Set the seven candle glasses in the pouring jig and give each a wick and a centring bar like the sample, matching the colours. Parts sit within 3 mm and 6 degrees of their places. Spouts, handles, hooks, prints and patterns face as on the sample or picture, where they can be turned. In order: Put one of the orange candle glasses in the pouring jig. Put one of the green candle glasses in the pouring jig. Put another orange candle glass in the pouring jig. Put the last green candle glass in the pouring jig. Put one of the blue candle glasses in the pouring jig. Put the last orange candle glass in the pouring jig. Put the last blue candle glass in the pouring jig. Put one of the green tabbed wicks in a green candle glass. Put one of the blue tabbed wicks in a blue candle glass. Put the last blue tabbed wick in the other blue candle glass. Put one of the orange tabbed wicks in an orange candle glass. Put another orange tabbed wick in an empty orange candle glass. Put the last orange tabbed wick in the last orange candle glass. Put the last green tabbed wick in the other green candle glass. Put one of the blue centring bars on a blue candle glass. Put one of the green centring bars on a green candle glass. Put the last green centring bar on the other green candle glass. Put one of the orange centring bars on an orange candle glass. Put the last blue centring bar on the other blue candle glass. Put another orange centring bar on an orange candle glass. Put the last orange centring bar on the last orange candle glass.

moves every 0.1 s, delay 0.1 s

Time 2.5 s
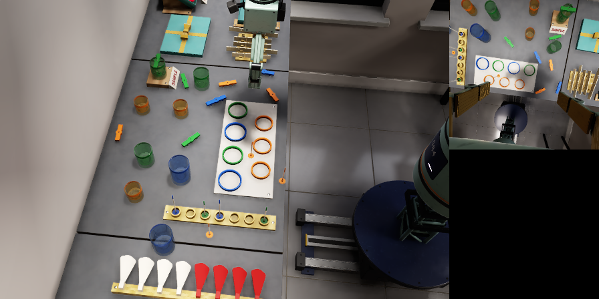C556 R526722475500600500510500600176e613560455

hold
B505500500
B517500500
B533500500
B543500500
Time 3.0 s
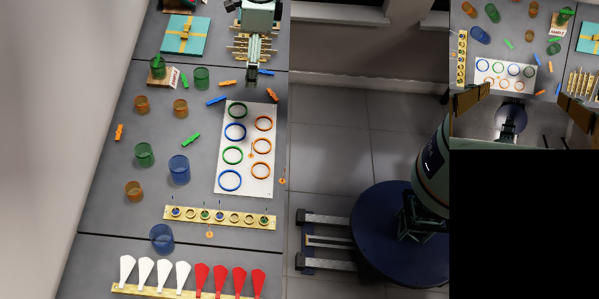C556 R522722475499600500510500600176e611560455

B544500501
B535500501
B520500500
hold
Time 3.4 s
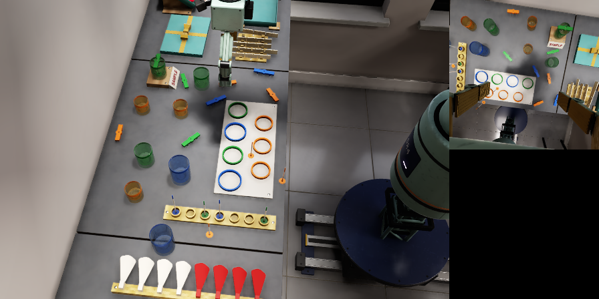C556 R504722477501600500509500600176e591560457

hold
hold
hold
hold
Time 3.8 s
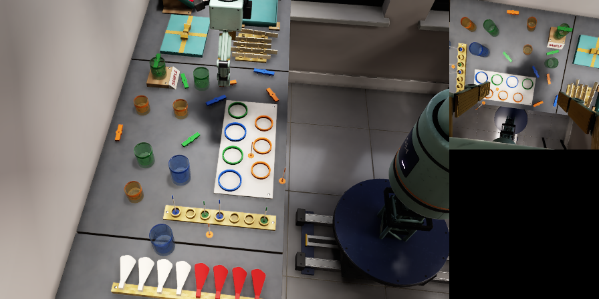C556 R505722477500600500510500600176e592560457

R500501500
R499507500
R495514500500500500460
R485525501500500500460
R474534502500500500460
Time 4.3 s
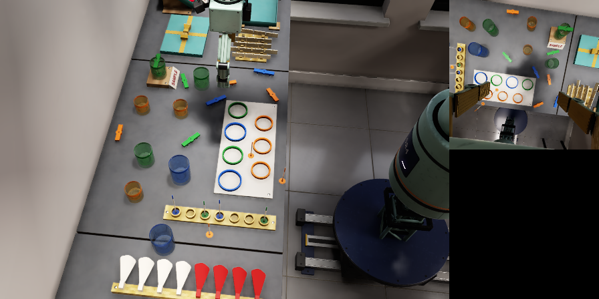C556 R504726477500600500510500600176e587563458

R463537504
R457536504500500501460
R455534504500500502460
R454535504501500502460
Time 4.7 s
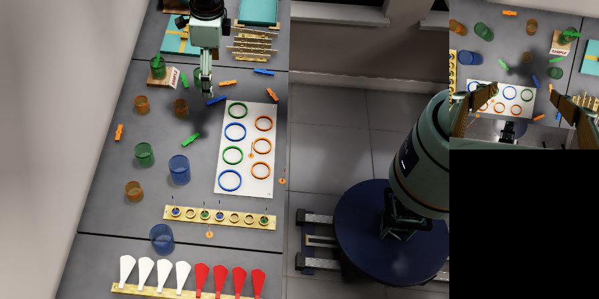C556 R490739478502600499510500600139e573574460

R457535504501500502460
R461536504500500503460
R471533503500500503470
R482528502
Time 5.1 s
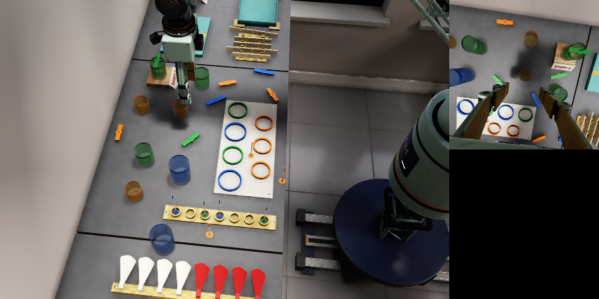C556 R472754479503600499510500600081e557591462

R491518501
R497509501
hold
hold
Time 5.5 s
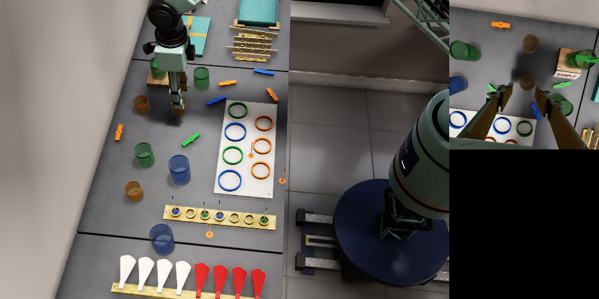C556 R467763480501600500510500600066e551598463

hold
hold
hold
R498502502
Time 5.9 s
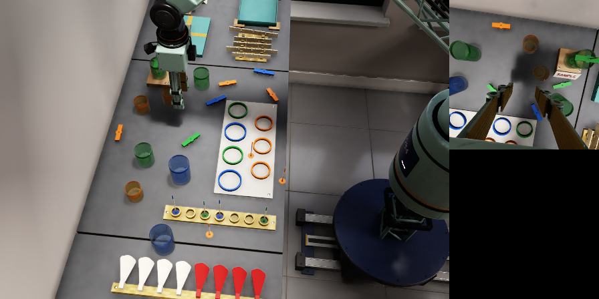C556 R467763480500600500510500600066e552597463

R494504505
R491506509
R489505510
R492504507
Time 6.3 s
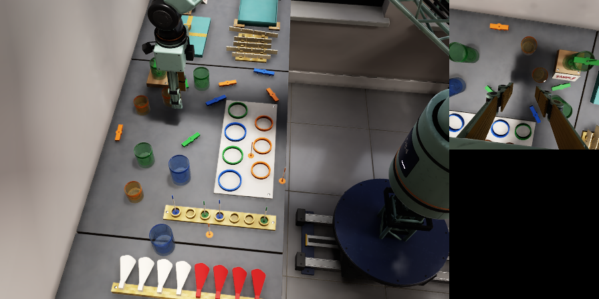C556 R464764482500600500510500600066e549601465

R496503503
hold
hold
R498500504
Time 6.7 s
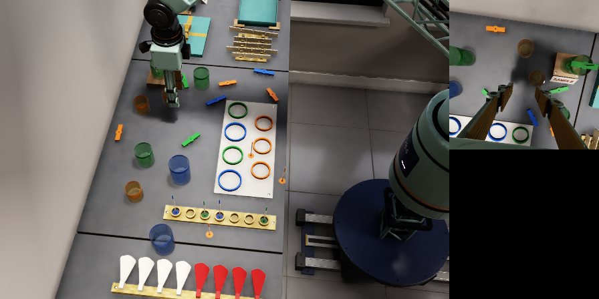C556 R463765484500600500510500600066e549602465

R494500508
R488501515
R484501519
R485501520
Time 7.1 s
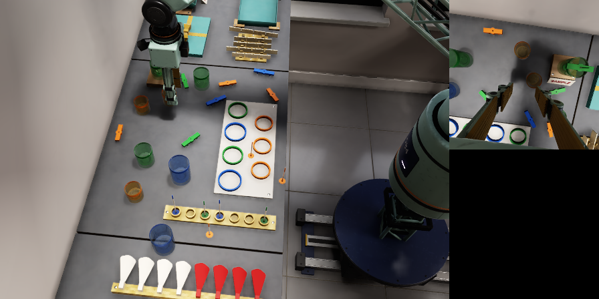C556 R460765487500600500510500600066e548604467

R488501517
R492500511501500501500
R496501505
hold
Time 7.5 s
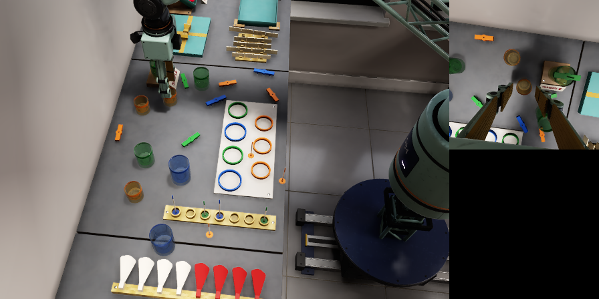C556 R455765494501600499510501600066e545609471

R500500500
hold
hold
R501503498
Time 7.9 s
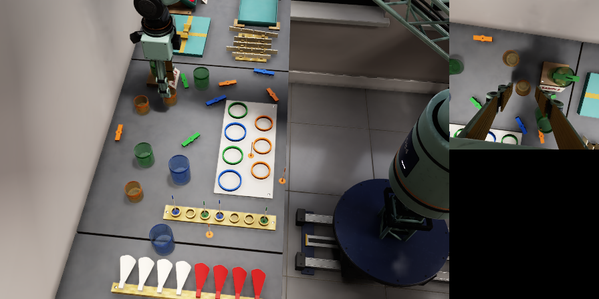C556 R455766494500600500510500600066e545609471

R502507497
R501515498
R500519500
R500520500
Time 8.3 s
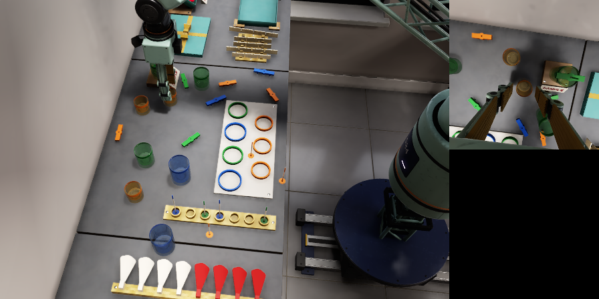C556 R455770494500600500510500600066e544610471

R500516500500500500478
R500510500
R500505500
hold
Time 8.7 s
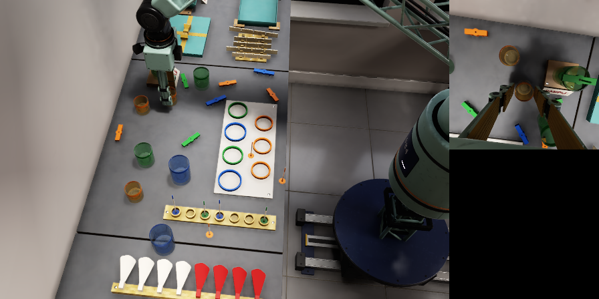C556 R455776494501600500510500600051e542614471

R500500500
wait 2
R500493500
R503486499
R513477496
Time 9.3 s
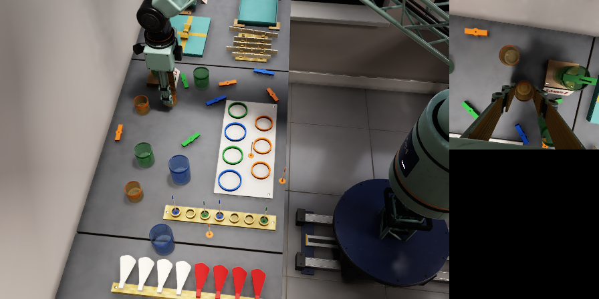C556 R455775494500600500510500600049e542614471

R525475492
R538479488
R549487485
R554495483
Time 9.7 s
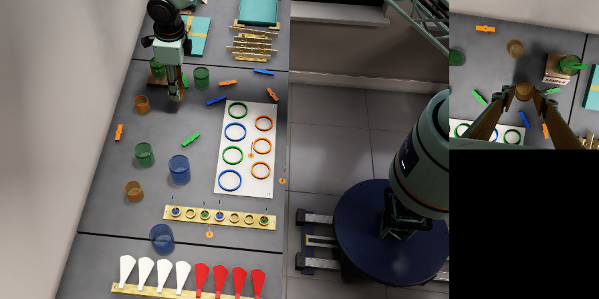C556 R465766491498600501510499600049e550601469

R555498483
R555501483
R556502483
R555502483
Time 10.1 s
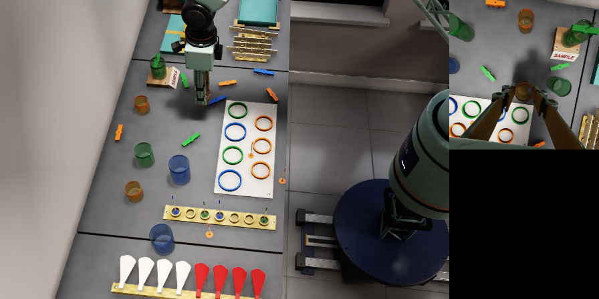C556 R491765483498600501509499600049e563585465

R555502483
R555503483
R555503483
R553504484
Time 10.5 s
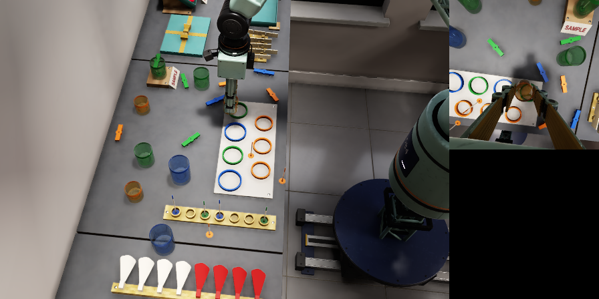C556 R511766476498600501510499600049e569578462

R551504484
R542505487
R531505490
R517506495
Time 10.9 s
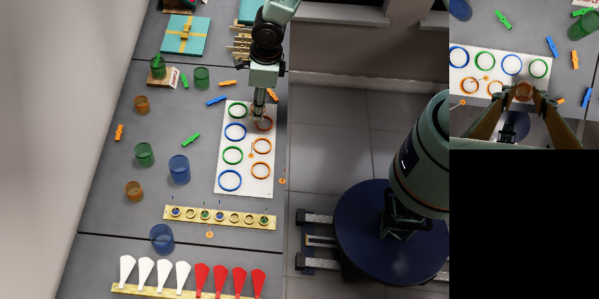C556 R532768470498600501510499600049e575573460

R506505498
hold
hold
hold
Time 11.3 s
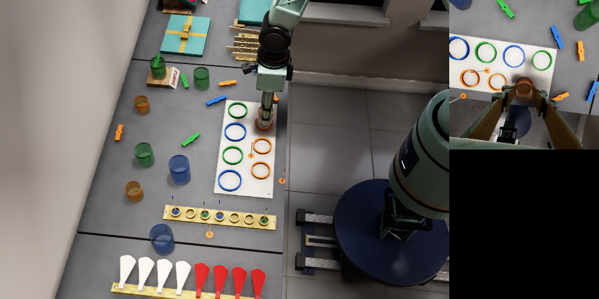C556 R537770469500600500510500600049e574574460

R500500500
hold
R500501500
R500503500
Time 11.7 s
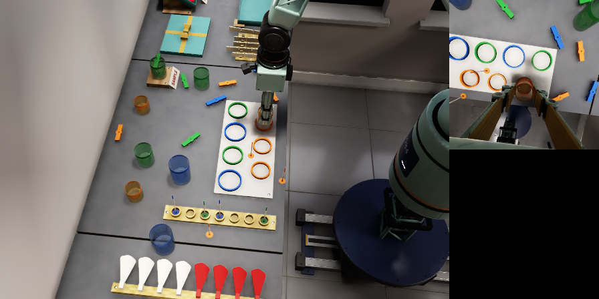C556 R537770469500600500510500600049e574574460

R499506500
R499508500
R499508500
R500507500500500501500
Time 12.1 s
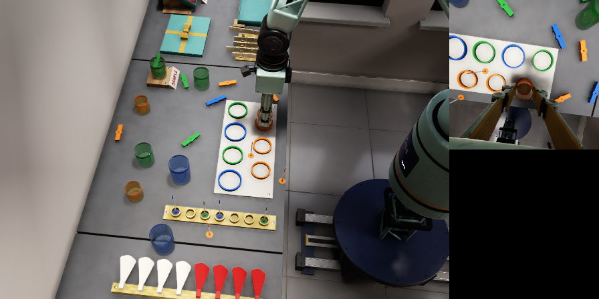C556 R537773469500600500510500600049e572575460

hold
R500502500500500500512
hold
hold
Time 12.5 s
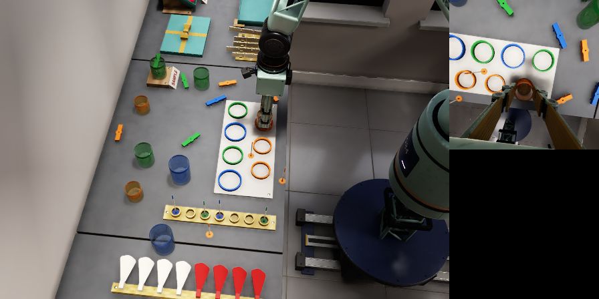C556 R537774469500600500510500600049e570577461

hold
hold
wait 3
R500494500
R500487500
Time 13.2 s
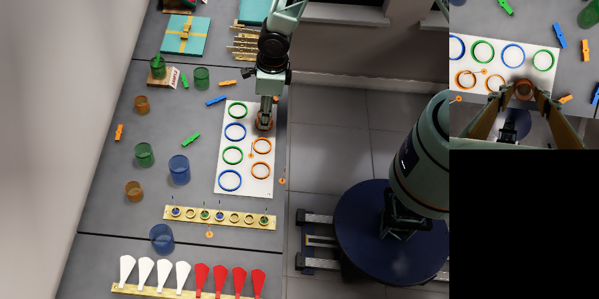C556 R537774468500600500510500600061e571576461

R499477502
R495471505500500500512
R485472512
R474480520
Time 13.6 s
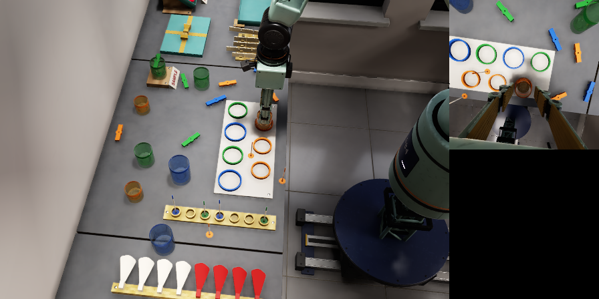C556 R536766469500600500510500600061e577571460

R465489528
R461494533
R459498534
R459501534
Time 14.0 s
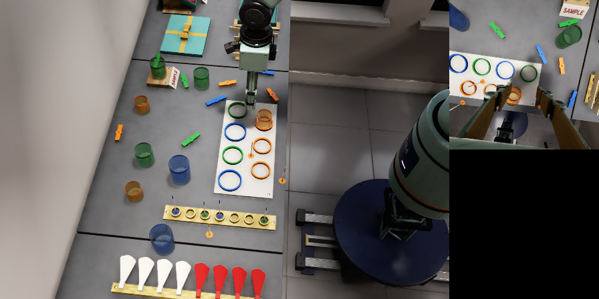C556 R520759482501600499509501600073e576573467

R459501534
R459501534
R459502533
R459502533
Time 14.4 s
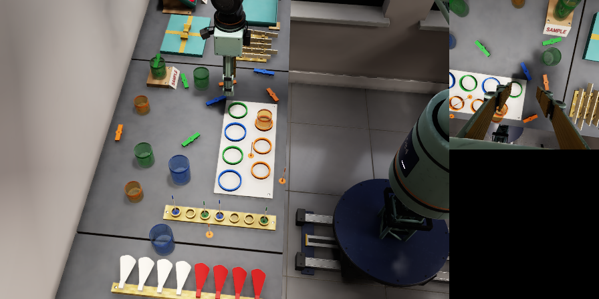C556 R505759494501600499510501600073e571580473

R461503532
R464503531
R470503524
R477503518
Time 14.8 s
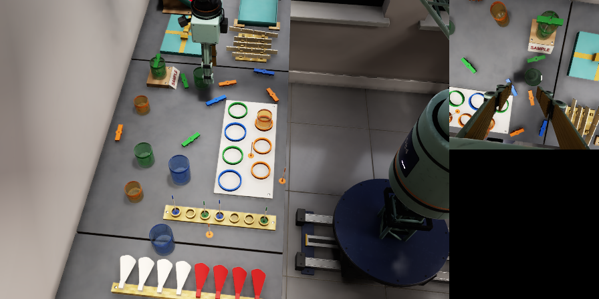C556 R487760509502600499510501600073e562592481

R488502510
R495503505
hold
hold
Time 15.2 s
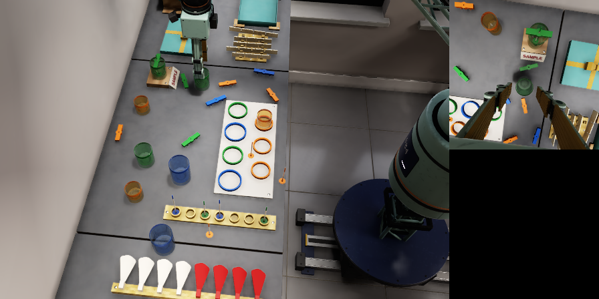C556 R483761513501600499510500600073e560594483

hold
R500503500
R500508501
R501515501
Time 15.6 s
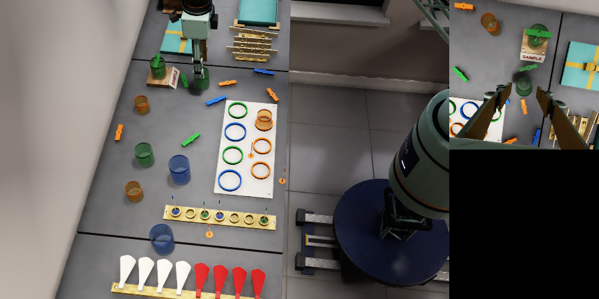C556 R482762513500600500510500600073e560594482

R501520500
R500520499
R500517500500500500477
R500509500
